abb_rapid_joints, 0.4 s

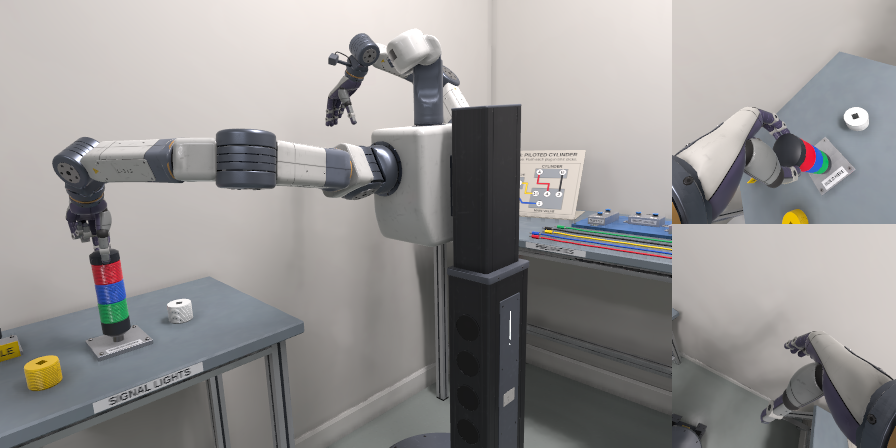R joints 131 27 -79 105 -83 101 -101, 431 -40 1260, 0 0 -100, 100 0 0, 96, tips 15 -12 123, 21 106 124, 4 106 125, -13 107 122, -28 104 102. L joints 62 113 -65 79 127 -64 -48, 333 702 1024, 0 1 -100, -99 17 0, 49, tips 16 -14 125, 24 -77 125, 7 -77 125, -10 -43 56, -22 -42 51. Torso joints 648. Base. Camera -720 919 1261, 77 -61 -21, -63 -77 -6
T_ROB_R: MoveAbsJ [131.4,26.6,-79.3,104.9,-82.8,101.1,-100.6], vmax, fine, tool0;
T_ROB_R: g_MoveTo 96.0;
T_ROB_R: Set_thumb [14.9,-12.1,123.1];
T_ROB_R: Set_index [21.1,105.7,124.2];
T_ROB_R: Set_middle [3.9,106.3,125.3];
T_ROB_R: Set_ring [-12.5,106.7,121.6];
T_ROB_R: Set_little [-28.2,104.4,102.2];
T_ROB_L: MoveAbsJ [62.2,113.0,-65.2,78.5,126.7,-63.9,-47.7], vmax, fine, tool0;
T_ROB_L: g_MoveTo 48.5;
T_ROB_L: Set_thumb [15.8,-13.6,124.6];
T_ROB_L: Set_index [23.9,-77.1,125.2];
T_ROB_L: Set_middle [6.6,-77.2,125.4];
T_ROB_L: Set_ring [-10.1,-42.8,55.5];
T_ROB_L: Set_little [-22.0,-42.2,50.5];
Set_torso [647.5];
Set_base [0.0,0.0,0.0];

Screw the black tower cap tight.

T_ROB_R: MoveAbsJ [131.4,26.7,-79.3,105.0,-82.8,101.2,-100.5], vmax, fine, tool0;
T_ROB_L: MoveAbsJ [63.1,111.3,-64.9,75.2,128.2,-68.3,-53.6], vmax, fine, tool0;
T_ROB_L: g_MoveTo 33.8;
T_ROB_L: Set_thumb [16.0,-31.2,121.6];
T_ROB_L: Set_index [22.7,-66.4,124.3];
T_ROB_L: Set_middle [6.5,-67.6,123.2];
T_ROB_L: Set_ring [-10.6,-42.3,56.0];
T_ROB_L: Set_little [-21.6,-42.2,50.5];
Set_base [-0.1,0.0,0.0];
